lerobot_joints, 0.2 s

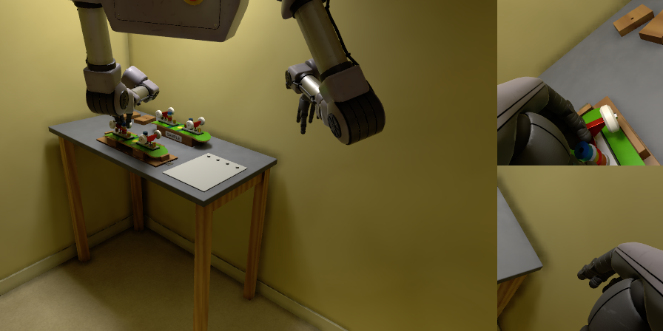R joints -36 29 139 9 -65 24, 306 -329 1006, 0 0 -100, 100 0 0, 96, tips 15 -12 123, 26 105 124, 5 106 125, -16 106 122, -40 102 103. L joints 5 1 82 -31 -70 66, 477 365 879, 0 -1 -100, -52 -86 1, 21, tips 15 -29 124, 22 -64 126, 5 -65 125, -12 -41 59, -28 -39 53. Torso joints 764. Base. Camera -785 -226 1348, 90 5 -43, 10 -99 8
{"right_j1.pos": -35.6, "right_j2.pos": 29.5, "right_j3.pos": 139.2, "right_j4.pos": 9.3, "right_j5.pos": -64.7, "right_j6.pos": 24.3, "right_grip.pos": 100, "right_thumb_x.pos": 15.0, "right_thumb_y.pos": -12.1, "right_thumb_z.pos": 123.1, "right_index_x.pos": 25.9, "right_index_y.pos": 105.4, "right_index_z.pos": 124.4, "right_middle_x.pos": 5.0, "right_middle_y.pos": 106.3, "right_middle_z.pos": 125.3, "right_ring_x.pos": -16.1, "right_ring_y.pos": 106.2, "right_ring_z.pos": 121.7, "right_little_x.pos": -39.7, "right_little_y.pos": 102.0, "right_little_z.pos": 103.2, "left_j1.pos": 5.3, "left_j2.pos": 1.4, "left_j3.pos": 82.0, "left_j4.pos": -31.0, "left_j5.pos": -69.6, "left_j6.pos": 65.6, "left_grip.pos": 22, "left_thumb_x.pos": 15.0, "left_thumb_y.pos": -28.8, "left_thumb_z.pos": 124.4, "left_index_x.pos": 22.0, "left_index_y.pos": -64.3, "left_index_z.pos": 125.7, "left_middle_x.pos": 5.0, "left_middle_y.pos": -64.9, "left_middle_z.pos": 124.9, "left_ring_x.pos": -11.6, "left_ring_y.pos": -41.4, "left_ring_z.pos": 59.2, "left_little_x.pos": -27.5, "left_little_y.pos": -39.3, "left_little_z.pos": 53.1, "t1.pos": 763.7, "forward.pos": 0.0, "left.pos": 0.0, "turn_left.pos": 0.0}

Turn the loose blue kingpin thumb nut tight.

{"right_j1.pos": -35.8, "right_j2.pos": 29.5, "right_j3.pos": 139.2, "right_j4.pos": 9.3, "right_j5.pos": -64.6, "right_j6.pos": 24.4, "right_grip.pos": 100, "right_thumb_x.pos": 15.0, "right_thumb_y.pos": -12.0, "right_thumb_z.pos": 123.1, "right_index_x.pos": 25.9, "right_index_y.pos": 105.4, "right_index_z.pos": 124.4, "right_middle_x.pos": 5.0, "right_middle_y.pos": 106.3, "right_middle_z.pos": 125.3, "right_ring_x.pos": -16.1, "right_ring_y.pos": 106.2, "right_ring_z.pos": 121.8, "right_little_x.pos": -39.7, "right_little_y.pos": 102.0, "right_little_z.pos": 103.2, "left_j1.pos": 8.7, "left_j2.pos": -0.3, "left_j3.pos": 77.1, "left_j4.pos": -36.6, "left_j5.pos": -75.7, "left_j6.pos": 77.6, "left_grip.pos": 21, "left_thumb_x.pos": 15.0, "left_thumb_y.pos": -28.9, "left_thumb_z.pos": 124.5, "left_index_x.pos": 21.6, "left_index_y.pos": -64.1, "left_index_z.pos": 125.7, "left_middle_x.pos": 5.0, "left_middle_y.pos": -64.6, "left_middle_z.pos": 125.0, "left_ring_x.pos": -11.6, "left_ring_y.pos": -40.6, "left_ring_z.pos": 64.5, "left_little_x.pos": -27.6, "left_little_y.pos": -38.4, "left_little_z.pos": 57.5, "t1.pos": 763.8, "forward.pos": 0.0, "left.pos": 0.0, "turn_left.pos": 0.0}
